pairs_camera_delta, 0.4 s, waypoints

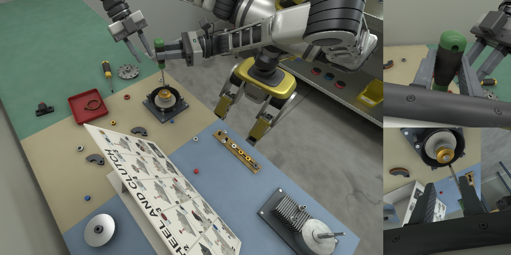R -162 -245 632, 41 75 51, 80 -57 19, 34. L -96 -231 566, -98 15 -9, -18 -82 55, 31. Base. Camera 594, 5 -55 -83

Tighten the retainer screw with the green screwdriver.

R: position x=+0 y=+1 z=+0 rotation rx=+0.1 ry=+0.1 rz=+0.0 | L: position x=-2 y=+8 z=+13 rotation rx=+0.0 ry=+0.1 rz=+0.5 grip=-31 | base forward=+0 left=+0 turn_left=+0.0
